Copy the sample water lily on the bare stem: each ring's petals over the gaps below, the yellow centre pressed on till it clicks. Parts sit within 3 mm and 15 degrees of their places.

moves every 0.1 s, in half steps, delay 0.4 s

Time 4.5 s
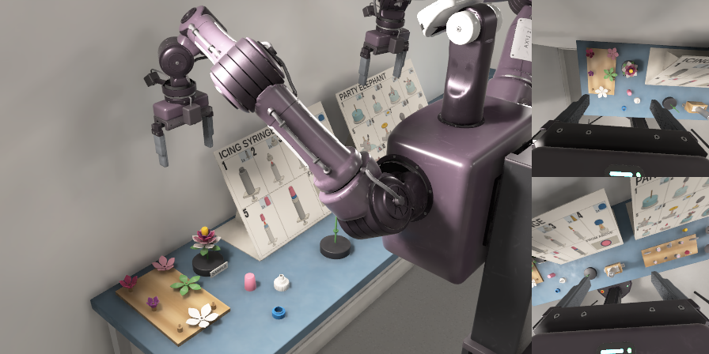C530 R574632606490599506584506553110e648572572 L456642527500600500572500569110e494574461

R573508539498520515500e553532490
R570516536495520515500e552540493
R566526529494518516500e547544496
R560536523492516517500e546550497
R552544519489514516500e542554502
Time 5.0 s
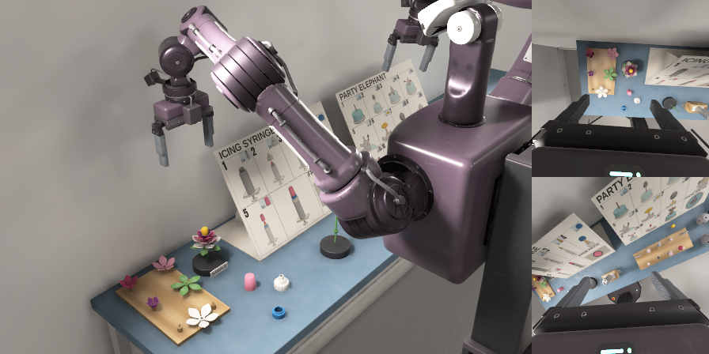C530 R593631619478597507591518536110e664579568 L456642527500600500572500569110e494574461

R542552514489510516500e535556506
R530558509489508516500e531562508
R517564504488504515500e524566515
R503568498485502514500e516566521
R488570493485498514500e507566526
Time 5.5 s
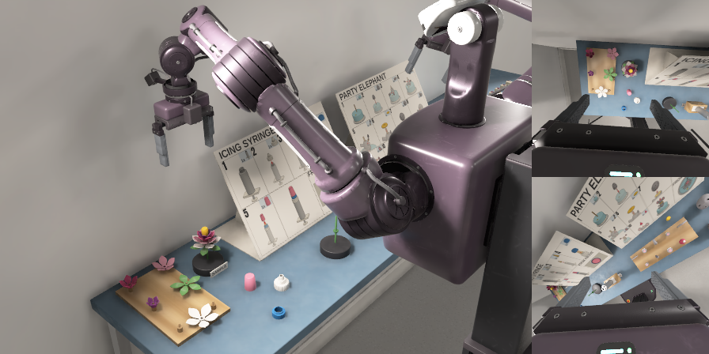C530 R609641627463593504591536520110e678593566 L456642527500600500572500569110e494574461

R476570489487494513500e499564529
R464566485489490509500e491562534
R454562480490486506500e483558540
R445558478490484506500e476554544
R441554474492482505500e470546543
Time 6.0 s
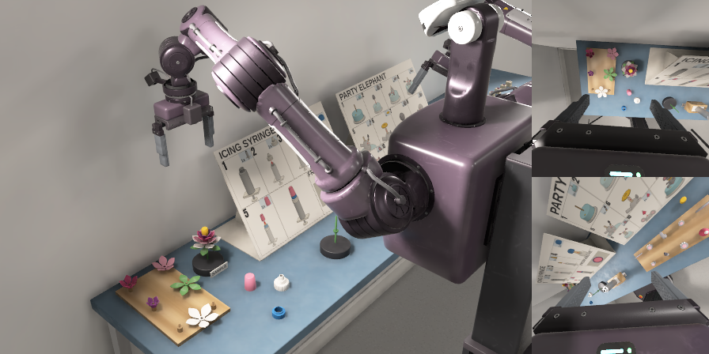C530 R610660628449586492585552513110e685611570 L456642527500600500572500570110e494574461

R438546473497480502500e466534543
R439540472497480499500
R439534472501478497500e458522541
R445530473504478495500e454510539 Le496500505
R449524476506478494500e453500537 Le497504507
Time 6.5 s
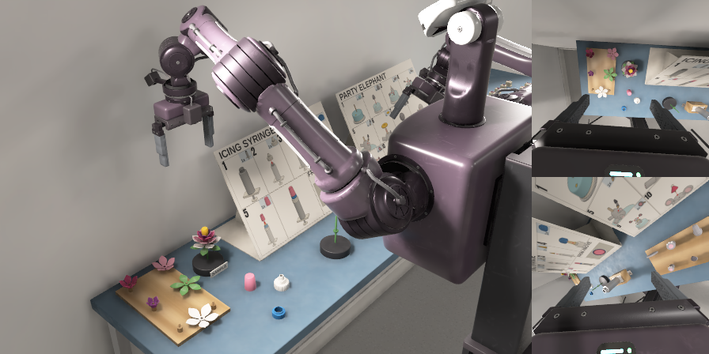C530 R596677623446581477579558520110e680625579 L456642527500600500572500569110e494574461

R453520478509476492500e448492538 Le498506508
R461516484510478489500e451484534
R473512491511480488500e451476527
R481508496513482487500e456472524
R487504501515484486500e458466520
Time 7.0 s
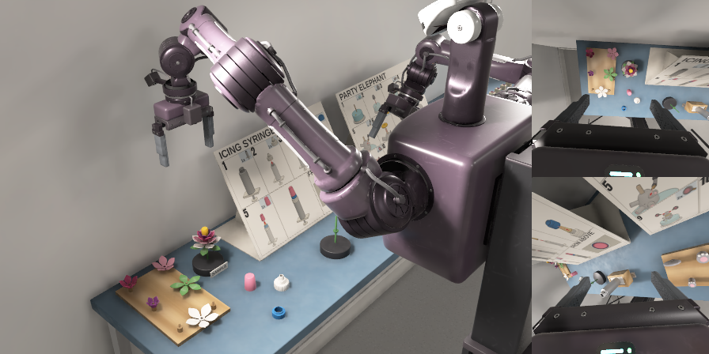C530 R580686617455584468575554538110e670629590 L456642527500600500572500570110e493574461

R492502505515484486500e460462516
R498498511517486486500e464462511
R504494517517490486500e467462507
R509492518516492485500e470462505
R514490522516492485500e471460502
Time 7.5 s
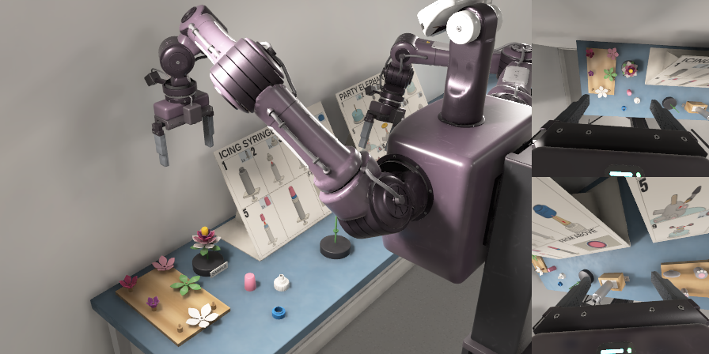C530 R574689617472592472572540556110e658623596 L456642527500600500572500569110e494574461

R515488524516494488500e476460499
R515484524514496489500e479462497
R517484522514496489500e481466496
R518484521512496490500e482470495
R516484518511498491500e485474495
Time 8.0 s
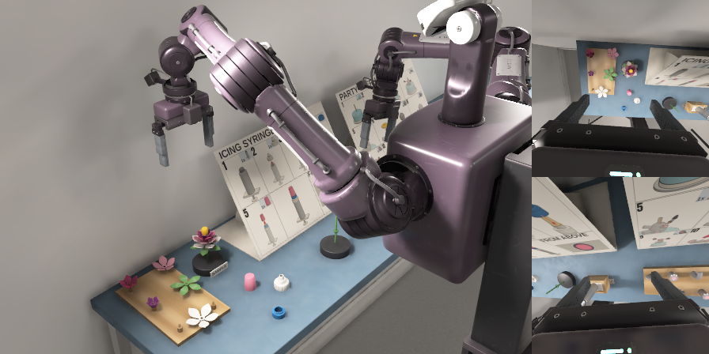C530 R576688622487598484571520568110e650612598 L456642527500600500572500569110e494575461

R515486516510500494500e483476496
R513488513508500495500e488480496
R510490508507500496500e489486498
R508492505505500497500
hold
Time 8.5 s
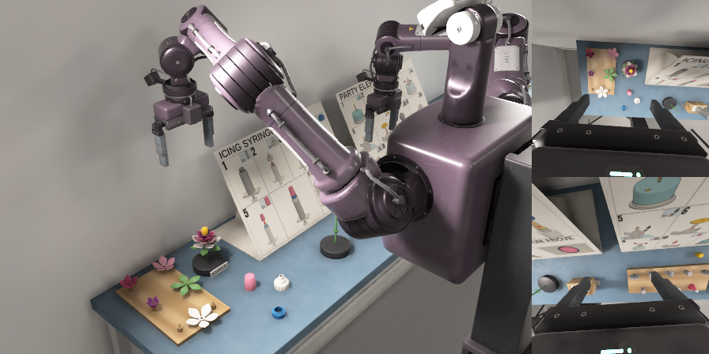C530 R581684629497600496570505571110e647604596 L456642527500600500572500569110e494575461

hold
R501498497
hold
hold
R501496494
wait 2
L500502496500500500470
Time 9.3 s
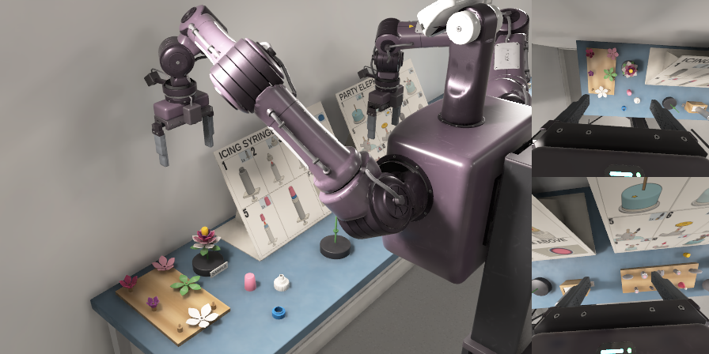C530 R583682631500600500570500571110e647601595 L456642527500600500572500569110e494575461

L498516494500504500500e501500502
L496534491500510500500e494504494
L493558485500516500500e477520486
L491582482502520499500e466532481
L487596480502524499500e465536482
L486600478500526500500e460546485
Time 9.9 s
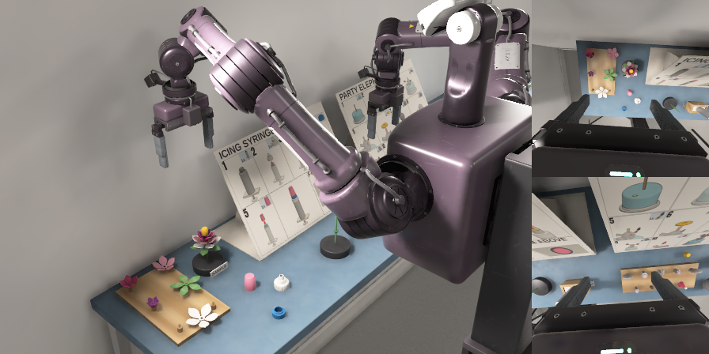C530 R583682631500600500570500571110e647601595 L455643527500600500573500569110e494574461

L486602478501526502500e453560485
L489604479501526502500e453568485
L489604479500526500500e455572489
L487602480500526500500e461572494
L486602478500526500500e468570494
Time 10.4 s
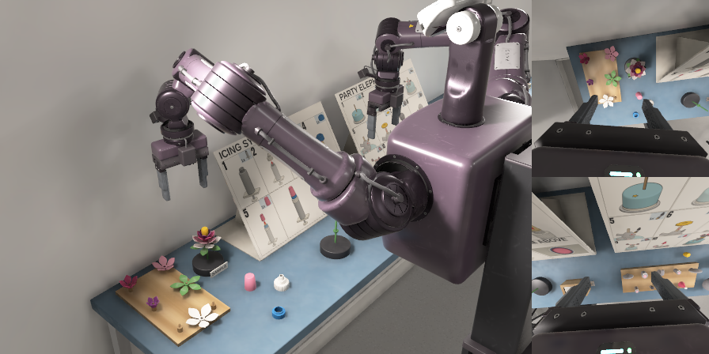C530 R583682631500600500570500571110e647601595 L452666523500600499585500553080e485583455

L487602480500524500500e472574497
L489596483503522501500e477570498
L492586484503518501500e483560504
L495564489500512500500e489546505
L498542494e492540505
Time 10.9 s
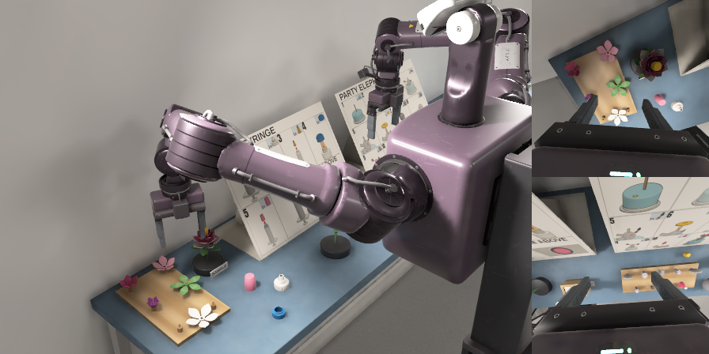C530 R583682631500600500570500571110e647601595 L449695517500600499596500529080e474602451

L501522497e496522505
L503512498
hold
hold
L501500497
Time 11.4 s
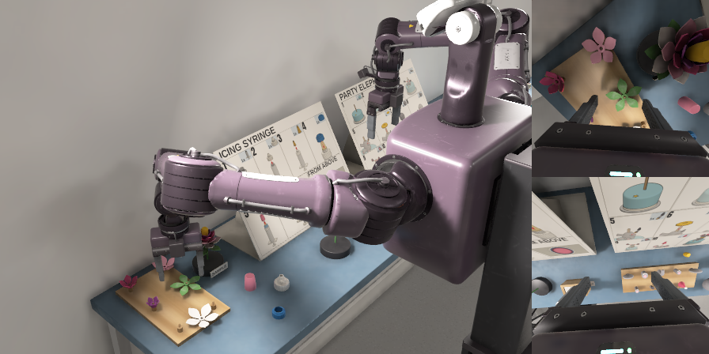C530 R583682631500600500570500571110e647601595 L446716514500600500599500516080e470617450

hold
hold
hold
L502498499
hold
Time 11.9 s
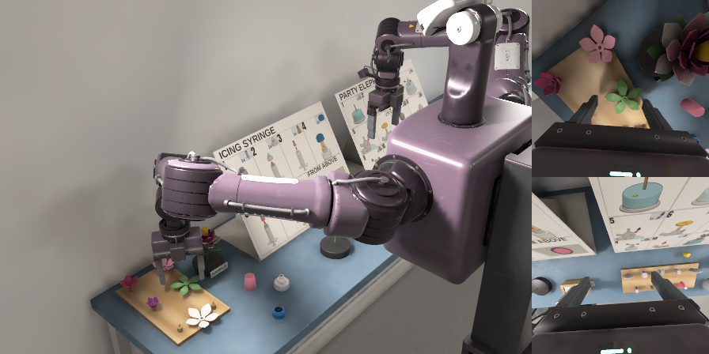C530 R583682631500600500570500571110e647601595 L446718514500600500599500516080e469618450

L503496498
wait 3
L503510498501502502500
L508522497
L506522498
L502514499
